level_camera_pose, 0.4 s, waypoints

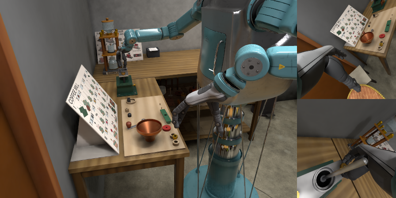R -194 434 1346, -1 100 1, -62 -1 79, 23, tips 9 28 123, 25 63 125, 9 69 126. L 122 346 500, 0 100 0, 93 0 -36, 96, tips 15 12 123, 21 -106 124, 4 -106 125. Base. Camera 588, -2 46 89, 100 5 0
R452608587499600501438499579023t500500500i500500500m500500500 L531587375500600500593500464096t500500500i500500500m500500500 B500500500

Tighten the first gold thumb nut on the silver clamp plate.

R452579582500600501419499559032t506496501i499508501m498502499
